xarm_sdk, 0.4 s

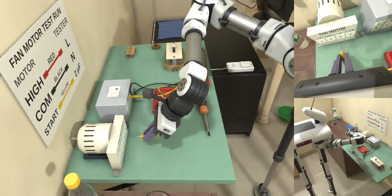R 697 134 913, 61 3 -79, 5 -100 0, 10. Base. Camera 573 607 1485, 17 -74 -65, -99 -13 -11
arm.set_servo_cartesian([697.1, 133.9, 913.2, 180.0, -37.9, 2.9])
arm.set_gripper_position(80)
base.move(0.0, 0.0, 0.0)

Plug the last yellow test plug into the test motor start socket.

arm.set_servo_cartesian([707.3, 133.8, 911.8, 180.1, -38.0, 2.9])
arm.set_gripper_position(3)
